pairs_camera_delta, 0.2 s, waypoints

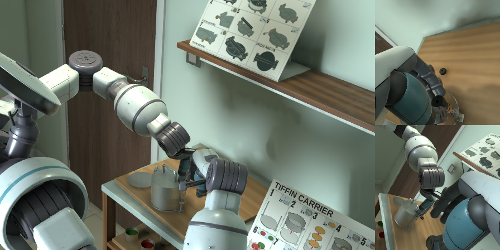R 32 162 1523, -12 60 79, -10 -80 59, 33, tips 22 31 153, 34 84 154, 9 85 154. L -14 190 1920, -7 88 47, -21 45 -87, 18, tips 21 -38 153, 33 -76 155, 9 -77 154. Base. Camera 2075, 7 -88 -47

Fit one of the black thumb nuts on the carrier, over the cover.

R: position x=+0 y=+0 z=+0 grip=+1 thumb thumb_x=+0 thumb_y=+0 thumb_z=+0 index index_x=+0 index_y=+0 index_z=+0 middle middle_x=+0 middle_y=+1 middle_z=+0 | L: position x=-1 y=+2 z=+4 grip=-14 thumb thumb_x=+1 thumb_y=-9 thumb_z=-3 index index_x=-1 index_y=+5 index_z=-1 middle middle_x=+0 middle_y=+4 middle_z=-1
